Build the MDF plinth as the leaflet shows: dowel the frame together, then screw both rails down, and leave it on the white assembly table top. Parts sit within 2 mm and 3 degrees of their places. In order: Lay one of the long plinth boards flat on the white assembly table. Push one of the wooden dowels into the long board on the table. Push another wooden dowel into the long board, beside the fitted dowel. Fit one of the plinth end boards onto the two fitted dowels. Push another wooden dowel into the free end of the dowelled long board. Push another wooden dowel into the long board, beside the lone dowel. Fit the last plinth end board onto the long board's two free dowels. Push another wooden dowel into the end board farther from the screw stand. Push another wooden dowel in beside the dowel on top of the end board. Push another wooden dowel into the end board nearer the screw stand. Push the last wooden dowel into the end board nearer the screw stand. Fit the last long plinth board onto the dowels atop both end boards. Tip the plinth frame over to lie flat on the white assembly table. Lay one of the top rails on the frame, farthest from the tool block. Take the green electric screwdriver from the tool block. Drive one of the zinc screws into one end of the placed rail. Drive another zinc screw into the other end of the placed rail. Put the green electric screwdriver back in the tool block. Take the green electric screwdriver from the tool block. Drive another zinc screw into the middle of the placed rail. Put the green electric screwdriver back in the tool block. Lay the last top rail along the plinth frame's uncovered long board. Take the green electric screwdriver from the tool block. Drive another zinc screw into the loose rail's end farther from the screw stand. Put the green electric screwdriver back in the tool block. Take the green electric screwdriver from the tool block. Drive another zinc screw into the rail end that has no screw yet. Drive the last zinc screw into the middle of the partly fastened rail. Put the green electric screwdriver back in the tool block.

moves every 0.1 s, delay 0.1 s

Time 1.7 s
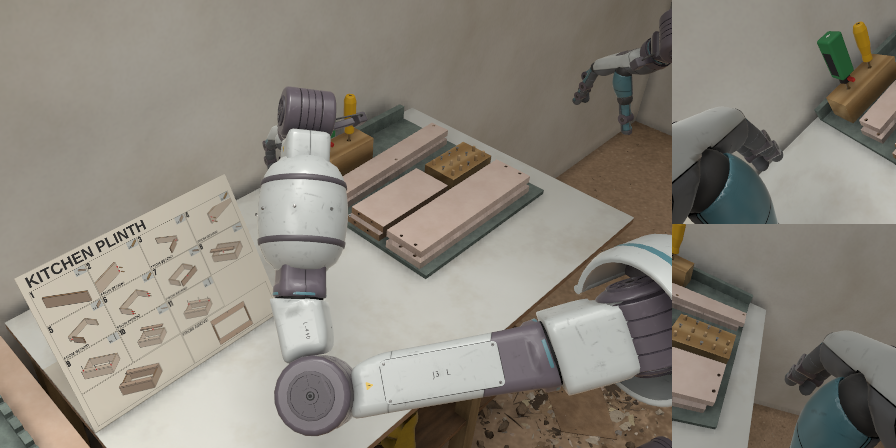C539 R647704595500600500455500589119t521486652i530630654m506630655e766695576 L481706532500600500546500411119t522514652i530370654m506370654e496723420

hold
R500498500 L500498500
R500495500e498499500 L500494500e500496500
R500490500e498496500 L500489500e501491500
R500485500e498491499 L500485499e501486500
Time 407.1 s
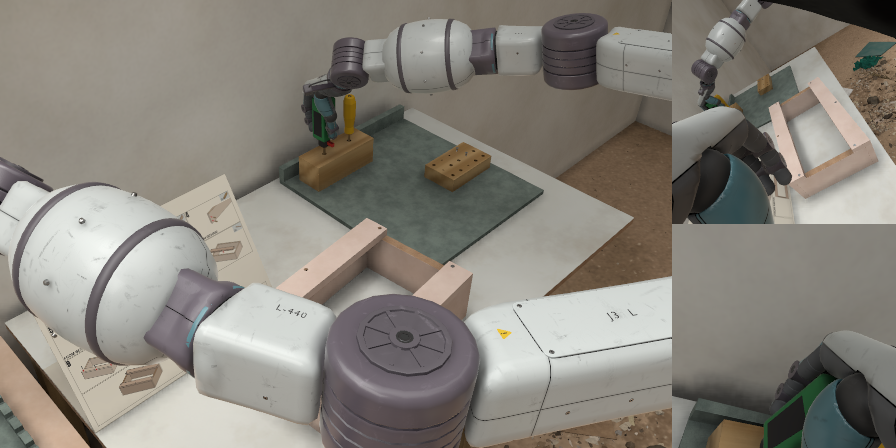C539 R492729617501600503457498590034t505529651i534579654m511588655e611649556 L438666411500600500441500419051t521478653i530407655m506407655e514614337

R500499500t500501500i500501500m500501500
Rt501500500i500501500m500501500
R500498500t501496500i500505500m500504500
R500497500t510494501i500512500m499508499
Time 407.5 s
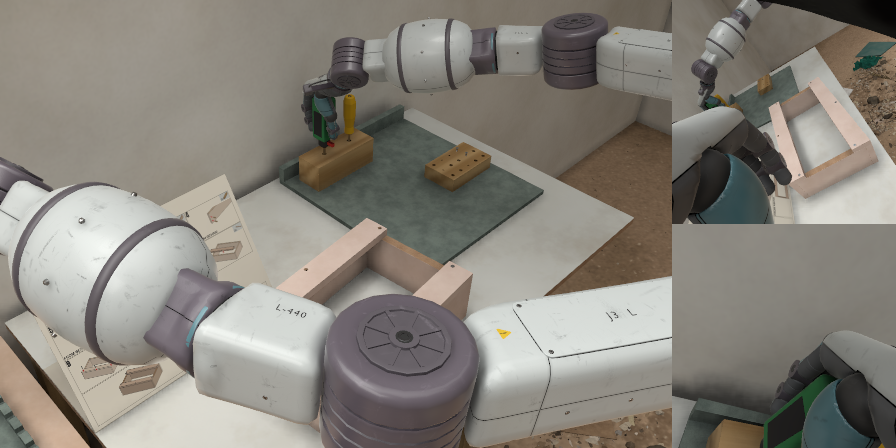C539 R492729617501600503457498590038t504527651i534581654m511590655e611649556 L438666411499600500441500419051t521478653i530407655m506407655e514614337

Rt514491502i500514500m498510499
R500498500t513492502i500514500m499509499
Rt507492501i500511500m499508500
R500496500t503495500m500504500
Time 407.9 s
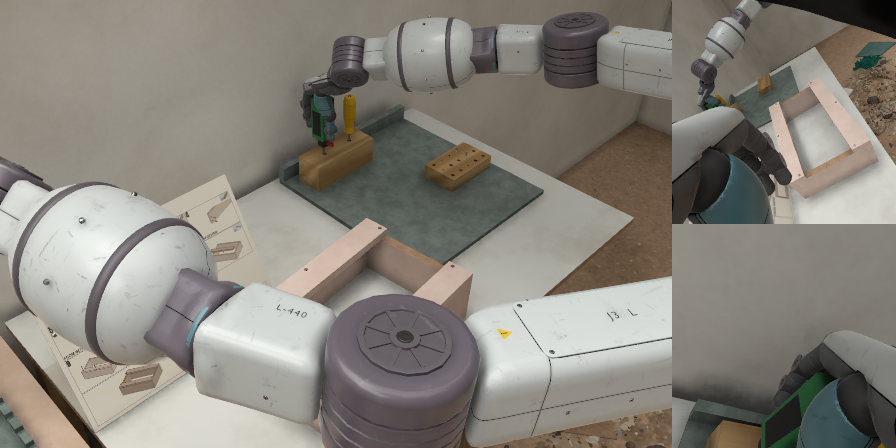C539 R492728617501600503457498590059t517519653i534595655m509600654e611649556 L438666411499600500441500419051t521478653i530407655m506407655e514614337

R500486500t502497500m500501500
R500473500m500499500
R500459500
R501451500e507474510
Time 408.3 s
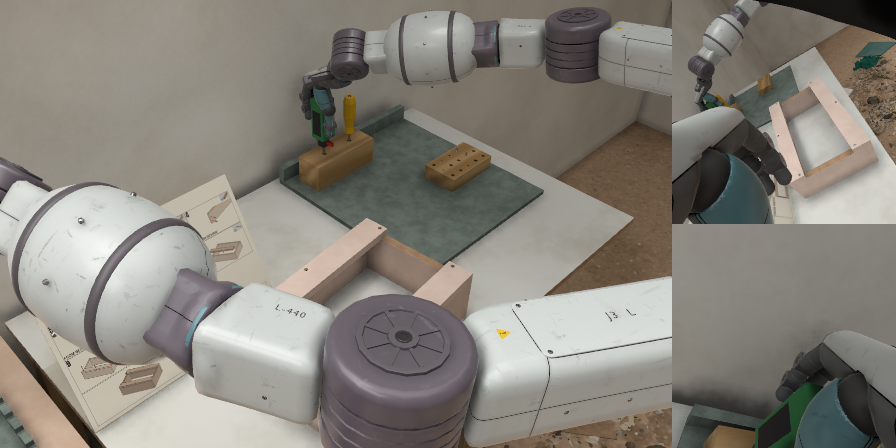C539 R492722617501600503457498590069t521514653i534602655m509603654e612646558 L438666412499600500441500419051t521478653i530407655m506407655e514614337

R500447500e506471510
R500448499499498500500e507474509
R504465499498491500500
R507480500498484500500
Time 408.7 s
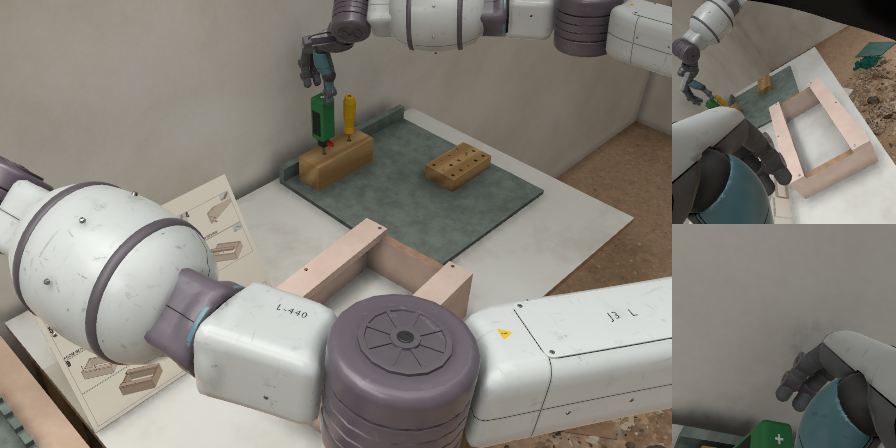C539 R492701617501600503456498590068t521513653i534602655m509603654e616635562 L438666411500600500441500419051t521478653i530407655m506407655e514614337

R508499502498482500500
R505509503498483501500
R500511503499487501500
R498510502499492500500
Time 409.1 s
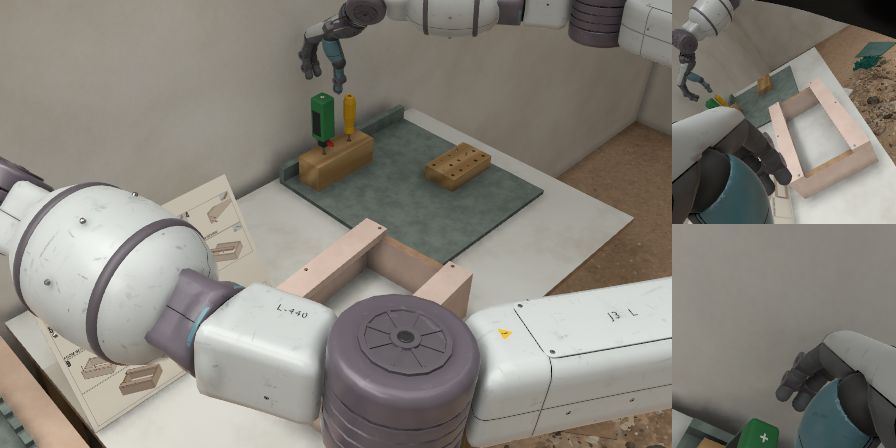C539 R495697617500600501436499577068t521513653i534602655m509603654e624635568 L439666412499600500441500419051t521478653i530407655m506407655e514614337

R498505501499496500500
hold
hold
hold
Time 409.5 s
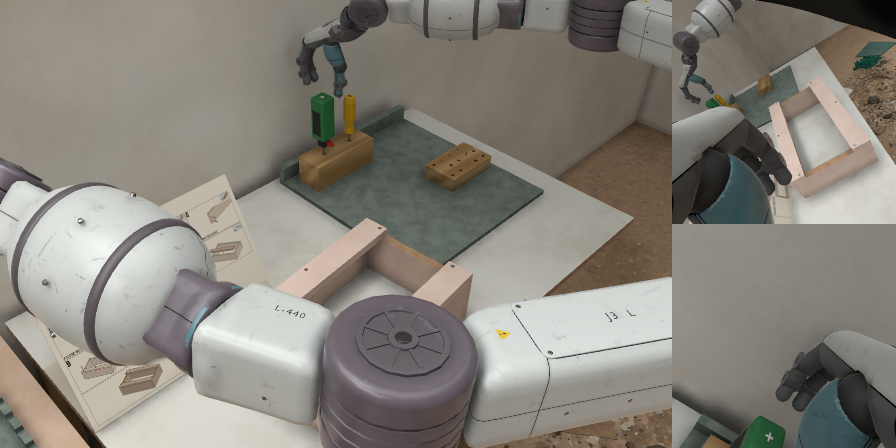C539 R494700617500600500430500571068t521513653i534602655m509603654e624636567 L438666411499600500441500419051t521478653i530407655m506407655e514614337

R500501500
hold
R499501499
R499502499
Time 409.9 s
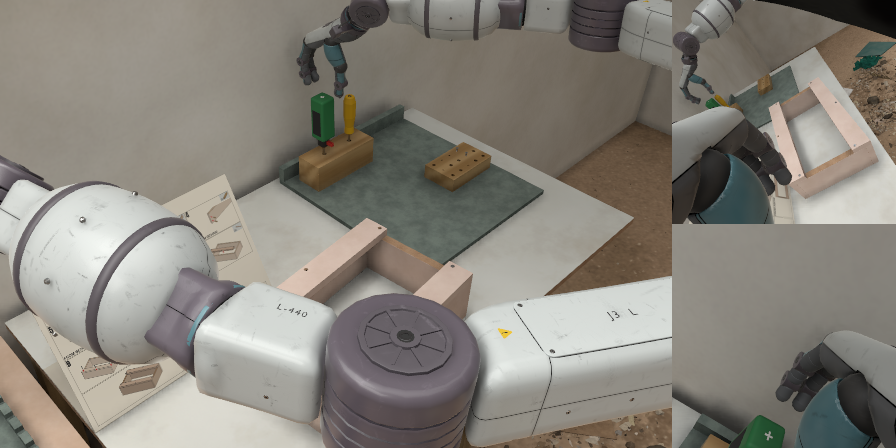C539 R495700617500600500430500571068t521513653i534602655m509603654e624637567 L438666411499600500441500419051t521478653i530407655m506407655e514614337

hold
hold
hold
R499510501501497500500t500504500i500497500m500497500
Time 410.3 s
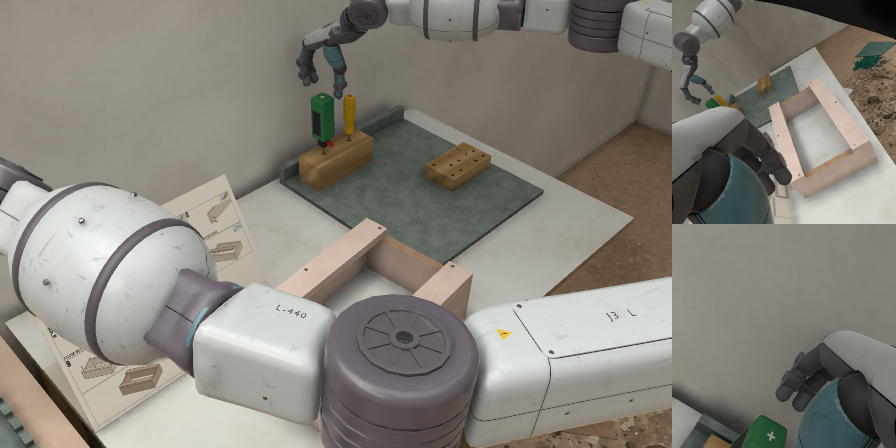C539 R494700617500600500430500571068t521513653i534602655m509603654e624637567 L438666411499600500441500419051t521478653i530407655m506407655e514614337

R498520502501494500500t500505500i500495500m500495500
R498529502t501504500i499498500m500498500e495511495
R498529502500499500500t501515499i499493500m500493499e494510495
R499530500t500501500i500499500m500498500
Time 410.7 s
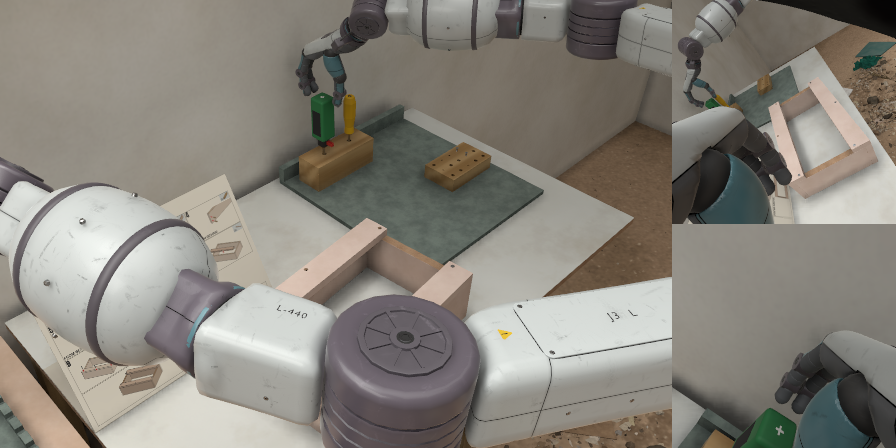C539 R494708618500600501426500568061t521517653i534598655m509599655e623640566 L438666411499600500441500419051t521478653i530407655m506407655e514614337

R501533499t500508499i500495499m500495499
R500530500t500494500i500502500m500502500
R500528501i500502500
R500524500m500502501
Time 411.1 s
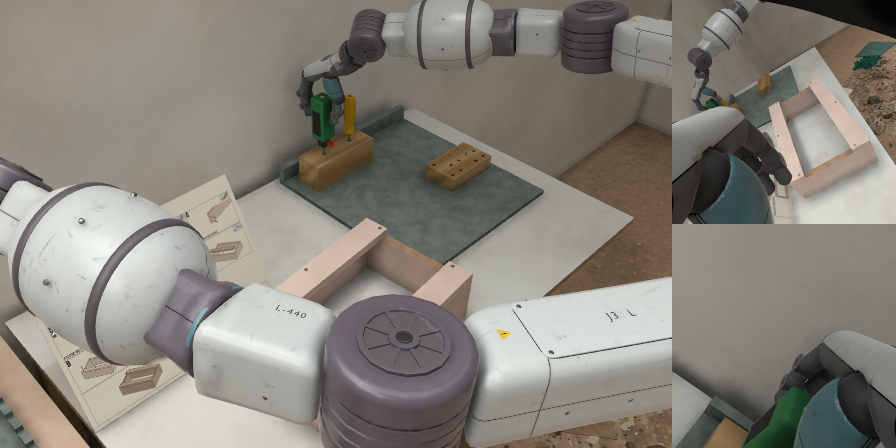C539 R494721618500600500426500567050t522524653i533594654m509595654e620647563 L438666411499600500441500419051t521478653i530407655m506407655e514614337

R500518500
R499508500
hold
hold
